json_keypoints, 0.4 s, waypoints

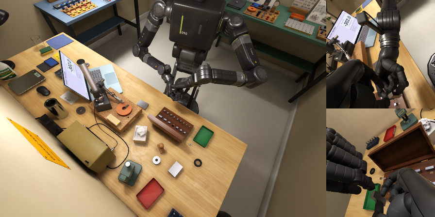R 379 76 940, 12 97 -21, 94 -18 -30, 3, tips 18 33 106, 19 59 108, 7 44 64, -10 43 58, -22 41 52. L 386 64 996, 4 4 -100, 14 99 5, 10, tips 15 -29 124, 16 -64 126, 7 -44 74, -10 -40 66, -21 -40 59. Base. Camera 977 143 1712, -51 -16 -84, -36 93 4
{"right": {"points": [364.9, -40.7, 965.5, 368.4, 77.8, 943.7, 390.0, 73.6, 936.6], "thumb": [18.0, 33.5, 106.5], "index": [18.8, 58.6, 107.6], "middle": [6.6, 44.5, 64.3], "ring": [-10.2, 42.5, 57.5], "little": [-21.7, 41.0, 52.2]}, "left": {"points": [381.8, 59.1, 1116.2, 388.2, 79.2, 997.1, 384.0, 49.3, 995.7], "thumb": [14.9, -29.0, 124.4], "index": [15.6, -64.5, 125.7], "middle": [6.5, -44.0, 74.5], "ring": [-10.0, -40.1, 65.9], "little": [-21.0, -39.6, 59.4]}, "base": [0.0, 0.0, 0.000]}

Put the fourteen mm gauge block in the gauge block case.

{"right": {"points": [364.2, -41.9, 964.7, 369.2, 76.3, 942.3, 387.9, 72.7, 936.2], "thumb": [18.1, 37.1, 105.2], "index": [19.3, 55.5, 105.8], "middle": [6.6, 44.5, 65.4], "ring": [-10.3, 42.2, 58.2], "little": [-21.3, 41.2, 52.4]}, "left": {"points": [381.9, 58.8, 1115.3, 388.3, 78.9, 996.2, 384.1, 49.2, 994.7], "thumb": [15.1, -29.1, 124.4], "index": [15.6, -64.7, 125.7], "middle": [6.5, -44.0, 74.4], "ring": [-10.1, -40.1, 65.6], "little": [-20.7, -39.6, 59.4]}, "base": [0.0, 0.1, 0.000]}
